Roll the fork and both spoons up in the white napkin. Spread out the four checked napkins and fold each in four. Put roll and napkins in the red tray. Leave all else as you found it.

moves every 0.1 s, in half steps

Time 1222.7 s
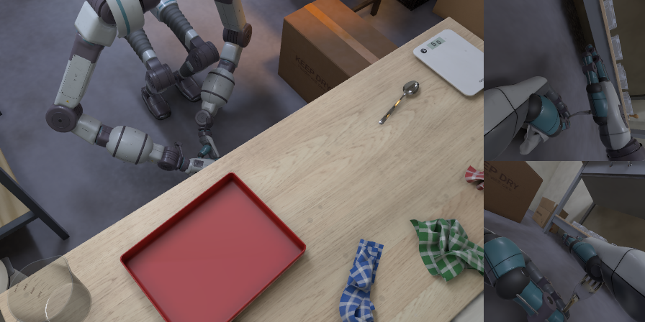C561 R469925470544589493588455486035t572628591i537677619m507690626e322836492 L448923478451503413426446540000t522452653i529435654m506434654e490860631

Rt500500501
Rt500500501
Rt501500501
Rt499501500
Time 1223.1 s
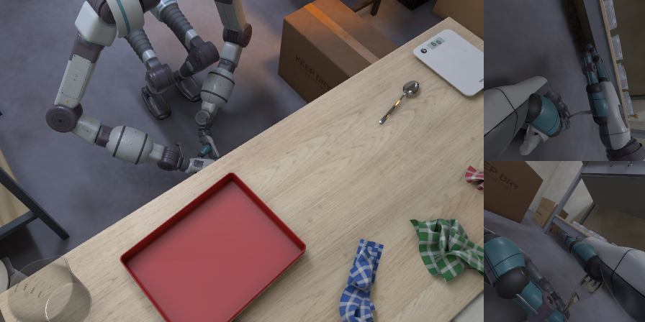C561 R469925470545589493588455486036t574627592i537677619m507690626e323836492 L448923478451503413426446540000t522453653i529435654m506434654e490860631

Rt500500499
Rt498501500
hold
R498512502
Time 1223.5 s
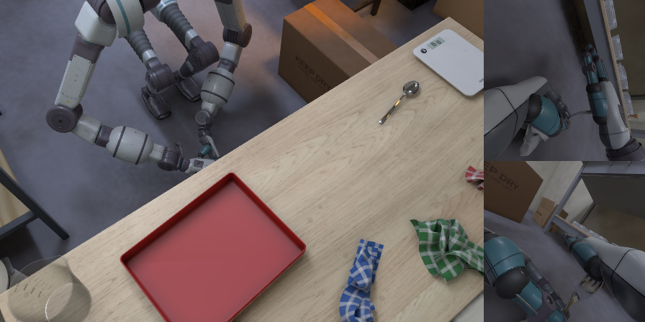C561 R469925470545589493588455486035t573628592i537677619m507690626e323836492 L448923478452503413426446540000t522453653i529435654m506435653e490860631

R498514502 L500498498
R498518504t500499500 L500502498
R498518504
Rt499500500 Lt507469487i499524488m500505498
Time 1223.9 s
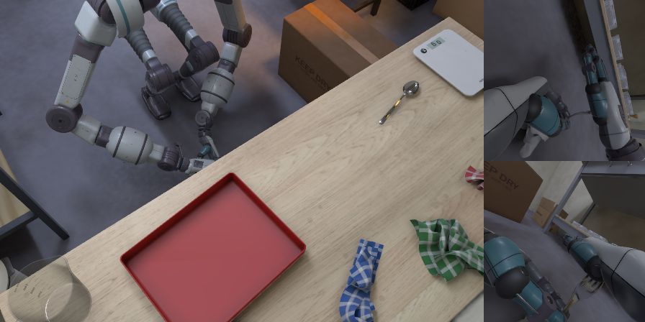C561 R469925469545589493588455486036t572628592i537677619m507690626e323836492 L447923478452502413426446540000t522453653i529435654m506435653e490860630

Rt499501500 L500500500
Rt500501500
Rt499501500
Rt500500499
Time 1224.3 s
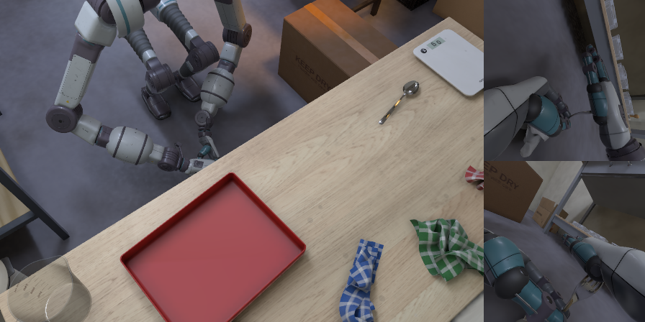C561 R469925469545589493588455486035t573628592i537677619m507690626e323836492 L447924478452503413426446539000t522453653i531435654m506435654e490860630

Rt502499500
Rt501500500
R500516504
Rt498501500
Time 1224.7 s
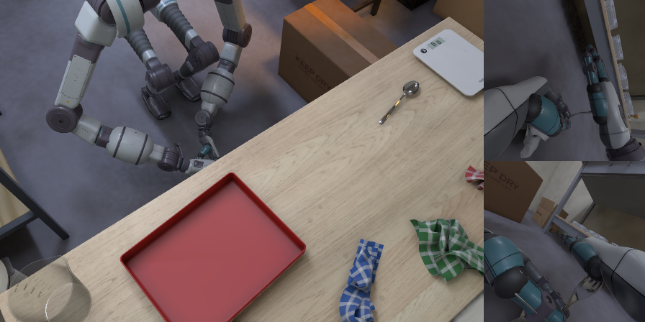C561 R469925469545589493588455486036t574628592i537677619m507690626e323836492 L448923478452503412426446539000t523453653i531435654m506435654e490860631

R498516504498502496500
Rt499500500 L500498498
R497518506t498500500
R500518504t499500500 L500498498
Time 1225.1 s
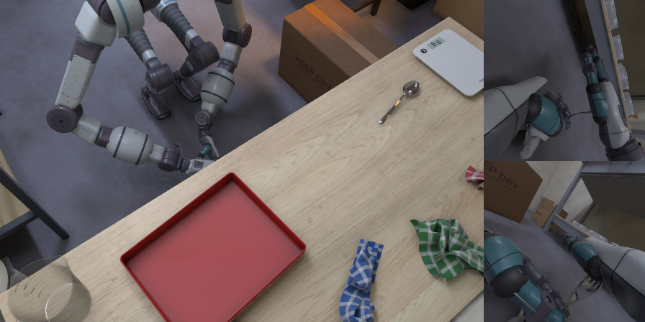C561 R469926469545589493588455486035t572628592i537677619m507690626e323836492 L448924478452503412426446539000t522453653i531435654m506435654e490860631

R500520504 L500498498
R497518506t499501500
hold
Rt499500500 L500496496
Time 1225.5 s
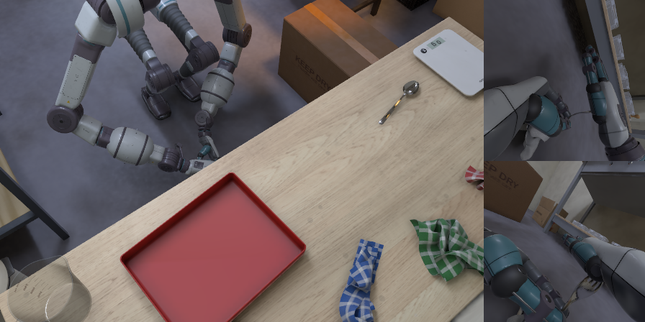C561 R469927469544589493588455486035t572628592i537677619m507690626e323836492 L447924479452503412426445539000t522453653i531435654m506435653e490860631

Rt501500500
Rt501500500
hold
hold
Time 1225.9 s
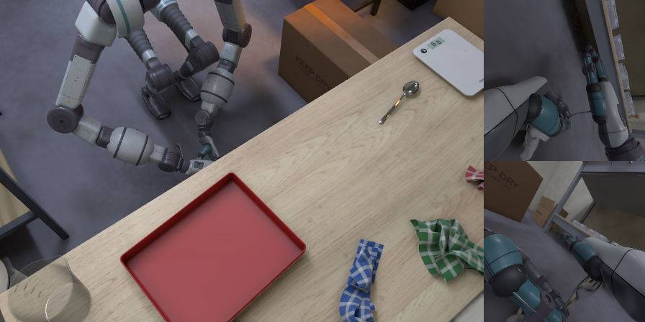C561 R469927469545589493588455486035t574628592i537677619m507690626e324836492 L448924479452503412426445539000t523454653i531435654m506435653e490860631

Rt501499500 Lt506468485m500503498
R497514506t499500500 L500496496
R497516506 L500498498
R497516506t498501500 L500498498
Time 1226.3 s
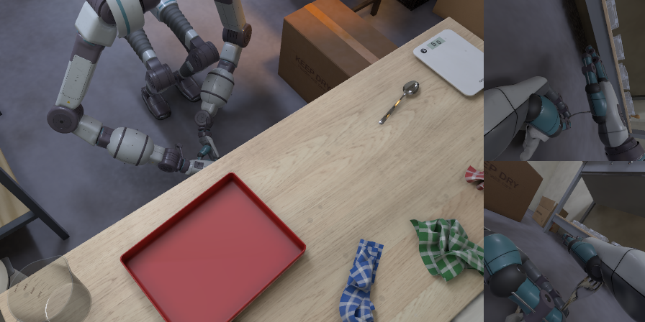C561 R469927469545589493588455486035t573628592i537677619m507690626e324836492 L447924479452503412426446539000t523453653i531435654m506435653e490860631

R497516506t498501500 L500498498
R499518506 L498500498
hold
hold
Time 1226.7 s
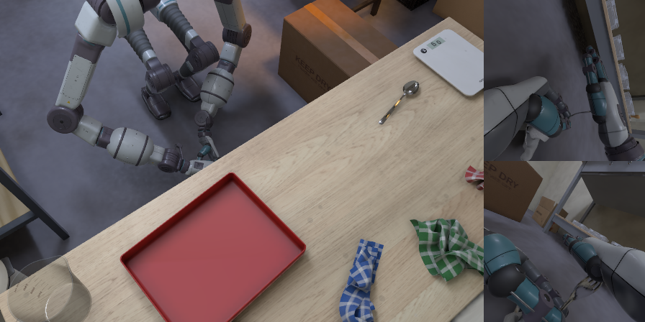C561 R469927469545589493588455486035t571629592i537677619m507690626e324836491 L447925479452503412426445539000t523454653i531435654m506435653e489860630

hold
Rt501500500
hold
hold
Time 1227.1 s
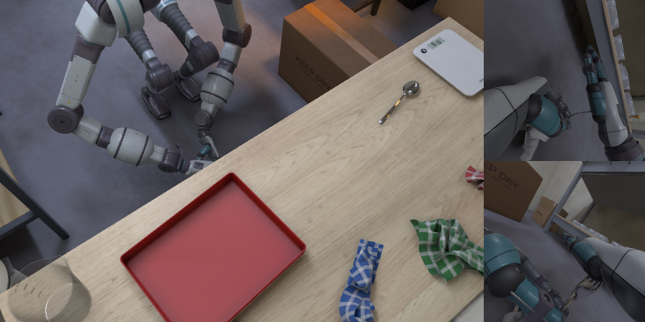C561 R469927469545589493588455486035t573628592i537677619m507690626e324836491 L447925479452503412426445539000t523454653i531435654m506435653e489860631

Rt501499500
hold
Rt499500500 Lt504468486m500502500
Lt503467485i498521490m501507496
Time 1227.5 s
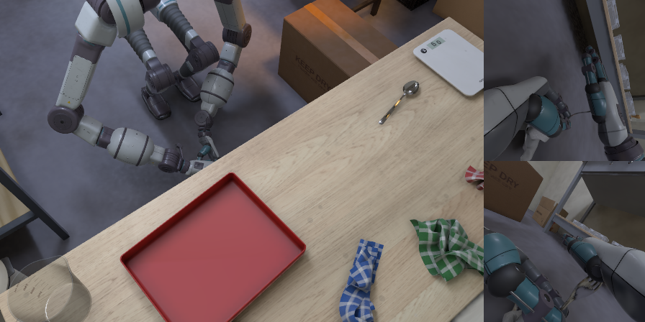C561 R469928469545589493588455486036t573627591i537677619m507690626e324837491 L447925479452503412426445539000t523454653i531435654m506435653e489860631

R497514506 L500496496
R497518506t499500501 L500500498
Rt498500501 L500500498
R499516506t498501500
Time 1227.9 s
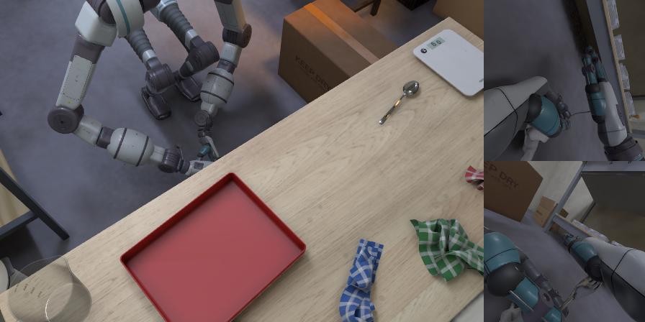C561 R469928469545589493588455486035t572628592i537677619m507690626e324836491 L447925479452502412426445539000t522454653i530435654m507436652e489860630

hold
L500498498
Rt501500500
hold
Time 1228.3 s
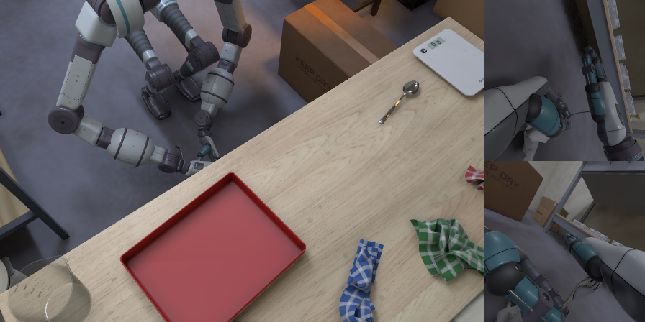C561 R469929469545589494588455486035t571629592i537677619m507690626e324837491 L447926479452503412426445539000t522454653i530435654m507436652e490860631

Rt501500500
Rt502499500
Rt499500500
Rt499500500
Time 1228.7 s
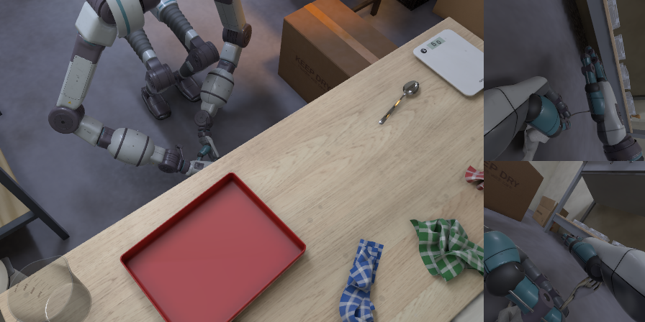C561 R469929469545589493588455486035t573628592i537677619m507690626e325837492 L447926480452503412426445539000t522454653i530435654m507436652e490860631

hold
R498510504 L500496496
R497514506t499501500 L500500498
R500514504 L500500498
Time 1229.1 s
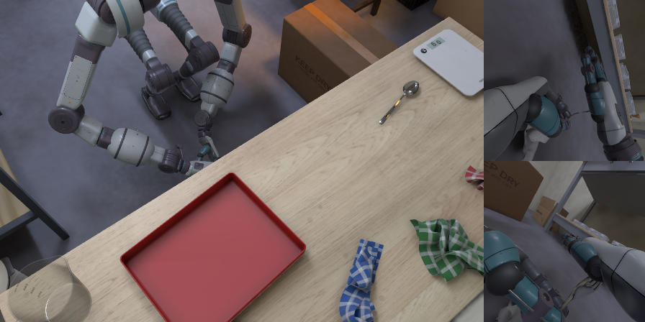C561 R469929469545589493588455486035t573628592i537677619m507690626e325837492 L447926480452503412426445539000t522454653i530435654m507436652e490860630

R500514504 L500500498
hold
R499512506t501500500 L498498498
hold
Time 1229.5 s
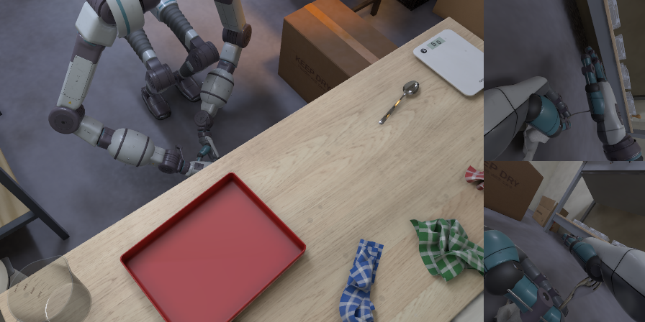C561 R469930469545589493588455486036t574628592i537677619m507690626e325837491 L447927480452503412426445539000t522454653i530434654m507436652e489861630

Rt501499500
Rt499500500
hold
Rt496502500
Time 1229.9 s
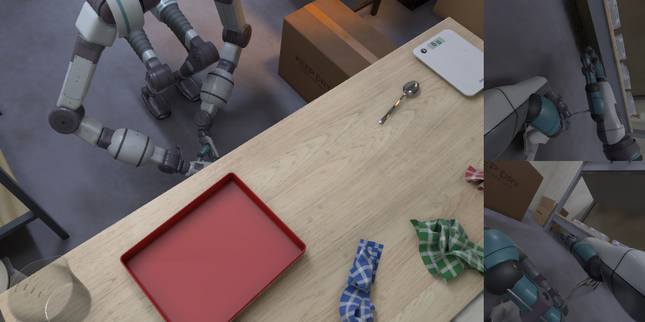C561 R469930469545589493588455486036t575627592i537677619m507690626e325837491 L447927480452503412426445539000t522454653i530434654m507436652e489861630

hold
hold
hold
R500512504t499500500 L500498498
